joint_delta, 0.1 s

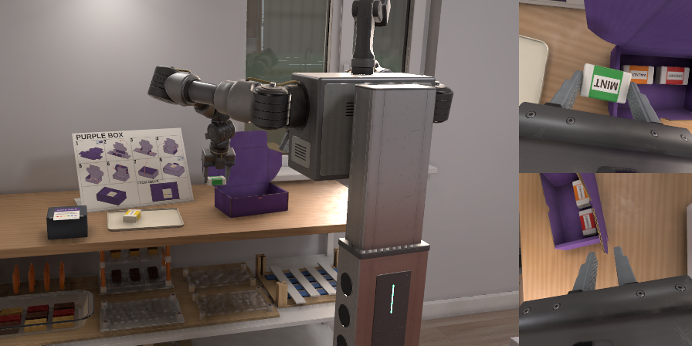R joints 99 6 -125 48 -40 50 -120, 689 -56 206, -5 51 -86, 100 9 -1, 26. L joints 98 37 -116 108 -56 -23 -28, 585 253 130, 42 -4 -90, -8 -100 1, 67. Torso joints 759. Base. Camera -1328 832 647, 90 -35 -24, -36 -93 3

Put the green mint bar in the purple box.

R501501501502500499500500 L497374518495422486682499 B500500500
